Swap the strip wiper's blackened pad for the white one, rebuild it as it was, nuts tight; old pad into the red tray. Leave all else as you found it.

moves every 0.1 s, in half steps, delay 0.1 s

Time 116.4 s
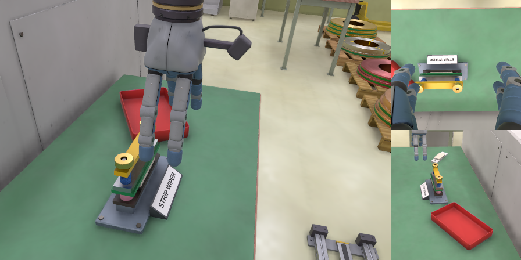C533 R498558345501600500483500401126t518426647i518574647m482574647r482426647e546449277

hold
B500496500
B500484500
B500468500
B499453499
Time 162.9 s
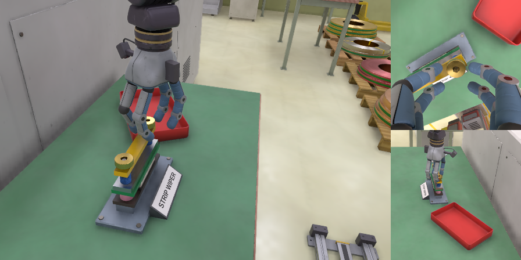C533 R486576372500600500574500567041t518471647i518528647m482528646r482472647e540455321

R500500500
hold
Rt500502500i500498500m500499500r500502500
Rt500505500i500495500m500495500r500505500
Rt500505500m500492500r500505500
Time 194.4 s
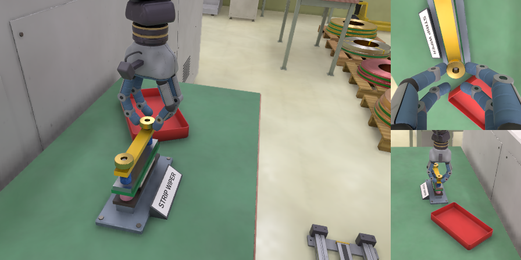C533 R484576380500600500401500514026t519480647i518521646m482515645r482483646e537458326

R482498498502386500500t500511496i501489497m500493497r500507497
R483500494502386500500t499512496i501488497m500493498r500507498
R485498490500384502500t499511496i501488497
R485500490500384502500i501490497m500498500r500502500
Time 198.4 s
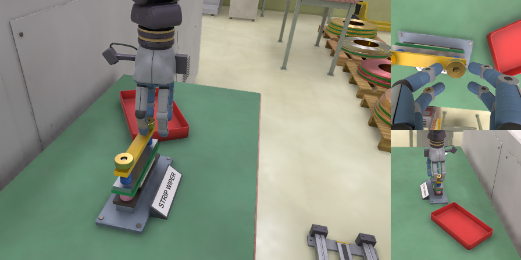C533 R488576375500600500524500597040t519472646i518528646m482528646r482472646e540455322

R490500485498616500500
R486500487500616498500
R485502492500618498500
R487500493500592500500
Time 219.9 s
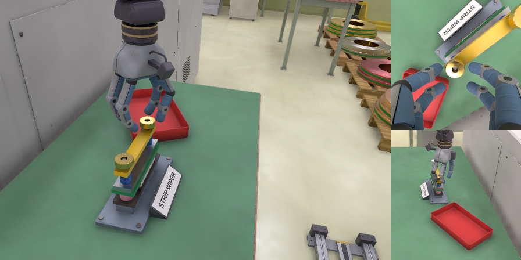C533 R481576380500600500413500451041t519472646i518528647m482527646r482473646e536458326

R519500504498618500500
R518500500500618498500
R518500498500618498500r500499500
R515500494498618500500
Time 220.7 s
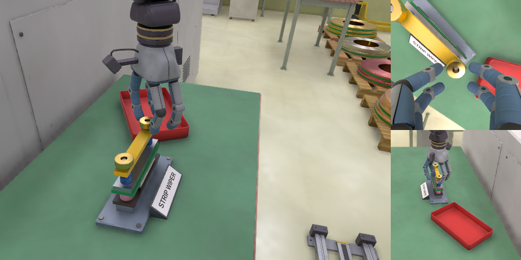C533 R487576377500600500459500591040t519472646i518529647m482527646r482472646e540456324

R501500494498550500500
R500500498
hold
hold
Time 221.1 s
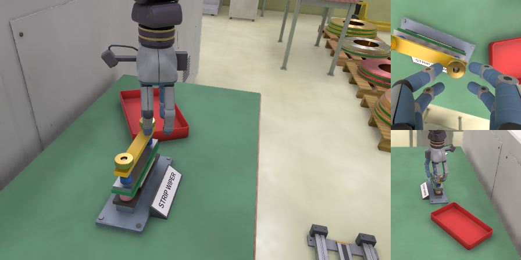C533 R488576377500600500480500598040t519472646i518529647m482527646r482472646e540455323

Rt500503500i500495499m500497500r500503500
Rt500507500i500494499m500494500r500506500
Rt500505500m500496500r500509500
Rt500505500i500495500m500496500r500504500
Rt500504500i500496500m500496500r500504500
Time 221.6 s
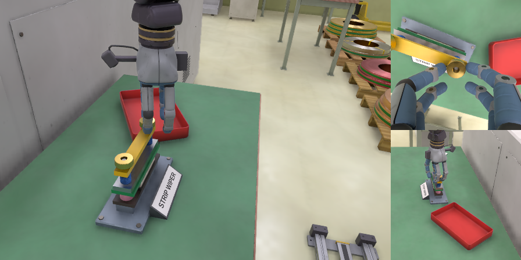C533 R488576377500600500480500598029t519478646i518523646m482523646r482479646e540455323

Rt500504500i500496500r500503500
Rt500501500i500499500m500500501r500501500
Rt500504498i500493497m500495498r500506498
Rt500508497i500486495m500489496r500511496
Rt500511496i500483494m500485494r500515495
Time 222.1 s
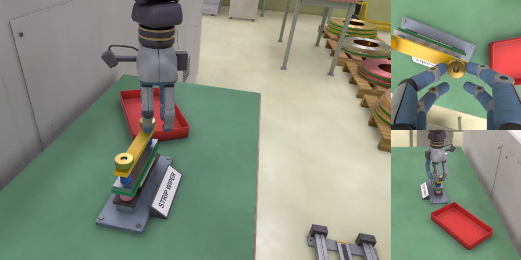C533 R488576377500600500480500598026t519480646i518522646m482519646r482483645e540455323

R500500500500496500500m500489496r500511496
R500500502500486500500t500512496i500482495m500493498r500507498
R498500504502468500500
R497500508502448500500i500482494
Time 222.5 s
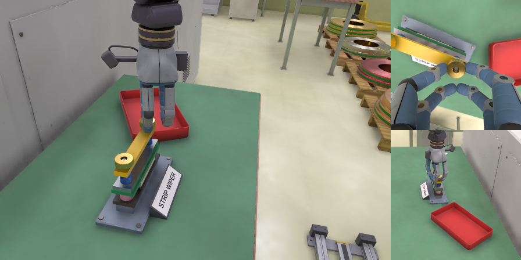C533 R488576377500600500473500596024t519481646i518521646m482507642r482494642e540456323

R495500509500428500500i500483494m500498499r500502499
R493500513500410500500t499510497i500485495m500500501r500500499
R491500513500396500500t499508498i500487496m500502501r500498501
R487500510502392500500i500489496m500503501r500497501
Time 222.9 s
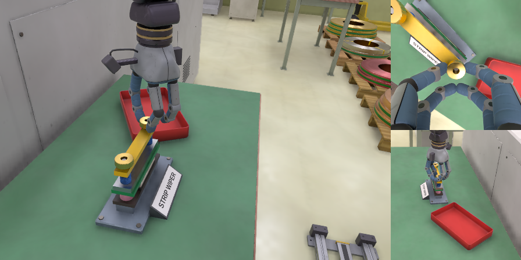C533 R486576379500600500428500570024t519481646i518521647m482508642r482493642e539457325

R485500506502392500500t499507498i500490497m500503501r500497502
R485500506502392500500t499506498i500492497m500504501r500496501
R484500502500390500500t499506498i501493498m500504501r500496501
R484498500500390502500i501494498
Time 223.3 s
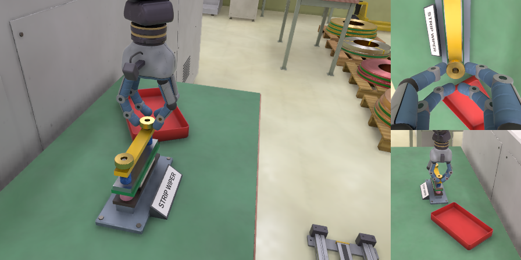C533 R483576380500600500400500502024t519480647i518520646m482511644r482490644e537458326

R484500498500392502500t499507498i501492498m500501501r500499501
R485500492502392500500t499509497i501489497m500498499r500503499
R485500492502392500500t499511496i501486496m500494498r500506498
R486500487502392500500t499510496i501488496m500496498r500504498
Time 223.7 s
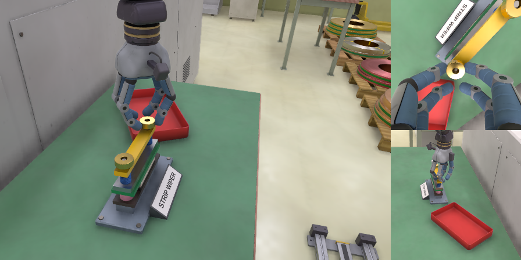C533 R481576379500600500420500440025t519480647i518520646m482513644r482488644e536458326

R490500487500392502500i501489496
R492498485500392502500i501489496
R498498482500392500500t500509497i501490497m500501501r500499501
R498500482502392500500t500510496i501488496m500500501r500500501
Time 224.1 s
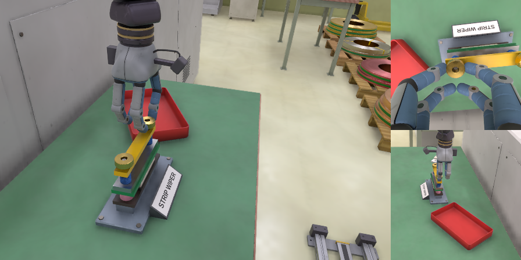C533 R479576377500600500483500401024t519480647i518520646m482509642r482492642e535458324

R500500484500402502500t499511496i501487496m500499500r500501500
R505500487500420500500t499509497i501489497m500501500r500499500
R503500492500446500500t499511497i501488497m500500499r500500499
R499500494500474500500i501488497
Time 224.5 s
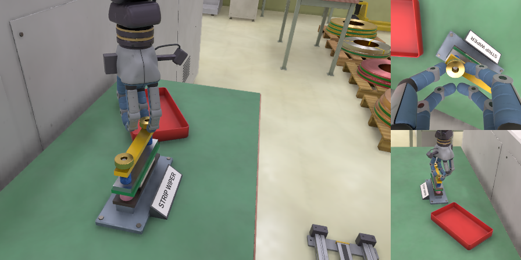C533 R479576374500600500553500415024t519480647i518520646m482509643r482492643e536457322

Ri501488497m500499500r500501500
Ri501488496
Rt499509497i501490497m500501501r500499501
R500500500500504500500t500505498i501495498m500501500r500499500
R500500500500508500500t500501500i500499500m500500499r500500499
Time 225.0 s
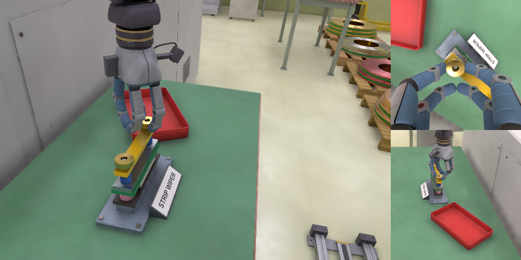C533 R479576373500600500558500418024t519480647i518520647m482509643r482492643e536457322

R500500502500520500500t500499500i500501500m500500499r500500499
R498500504500534500500m500501500r500499500
R497500508500560500500t500500499i500501500
R496502515500588500500t500500499i500502500m500503501r500497501
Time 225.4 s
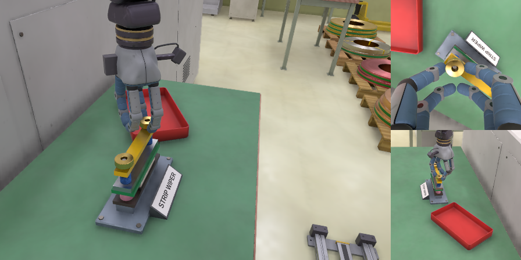C533 R479576374500600500542500409028t519477647i518521647m482509642r482492642e536457323

R498502516498608500500t500496500i500505500m500506501r500494501
R502500518498614500500t500492500i500507500m500513503r500486503
R506498517498616500500t500494500i500505500m500514503r500485503
R508500515500616498500t500498500m500512503r500487503
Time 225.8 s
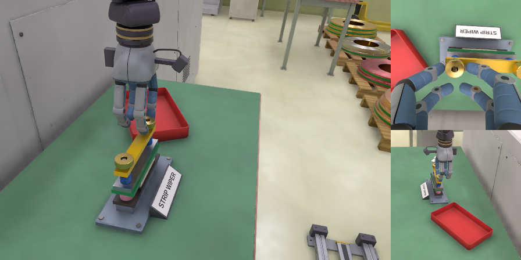C533 R479576377500600500479500402035t519474647i518525647m482515644r482486643e535458324

R510502513500616498500
R513502511500616500500m500504501r500496501
R515500510500616500500
R517498506498616500500r500498500
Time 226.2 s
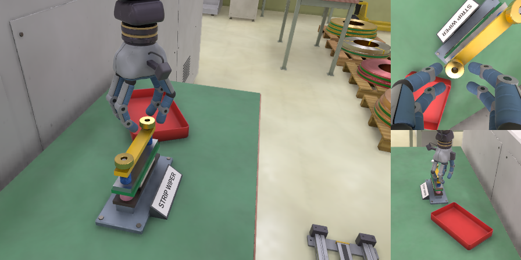C533 R481576380500600500410500457040t519472647i518528647m482527646r482473646e536458326

R516500502498616500500m500501500
R518500498500616500500
R517502494500616500500
R517500490498616500500
